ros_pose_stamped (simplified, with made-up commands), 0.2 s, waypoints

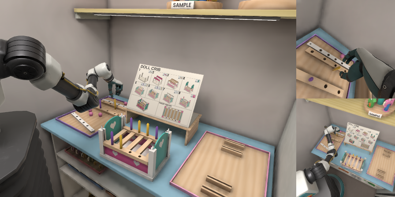R 553 -541 119, 0 0 -100, 56 -83 0, 34, tips 15 22 124, 24 71 126, 7 71 125, -10 40 66, -22 39 60. Base. Camera -600 -308 601, 85 -35 -40, -37 -93 3
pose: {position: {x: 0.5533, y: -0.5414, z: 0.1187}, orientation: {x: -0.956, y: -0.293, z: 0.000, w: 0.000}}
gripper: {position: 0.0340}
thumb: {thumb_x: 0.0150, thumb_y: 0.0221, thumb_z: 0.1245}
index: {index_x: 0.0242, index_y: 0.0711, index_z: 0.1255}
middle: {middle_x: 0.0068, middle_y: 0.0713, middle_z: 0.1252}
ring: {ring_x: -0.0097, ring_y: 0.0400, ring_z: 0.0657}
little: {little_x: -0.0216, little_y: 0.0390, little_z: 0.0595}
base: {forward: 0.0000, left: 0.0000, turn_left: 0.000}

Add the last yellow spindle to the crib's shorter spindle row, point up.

pose: {position: {x: 0.5558, y: -0.5410, z: 0.0968}, orientation: {x: -0.956, y: -0.292, z: 0.000, w: 0.001}}
gripper: {position: 0.0245}
thumb: {thumb_x: 0.0149, thumb_y: 0.0265, thumb_z: 0.1244}
index: {index_x: 0.0242, index_y: 0.0659, index_z: 0.1255}
middle: {middle_x: 0.0068, middle_y: 0.0670, middle_z: 0.1252}
ring: {ring_x: -0.0098, ring_y: 0.0402, ring_z: 0.0653}
little: {little_x: -0.0214, little_y: 0.0389, little_z: 0.0595}
base: {forward: -0.0001, left: 0.0001, turn_left: 0.000}
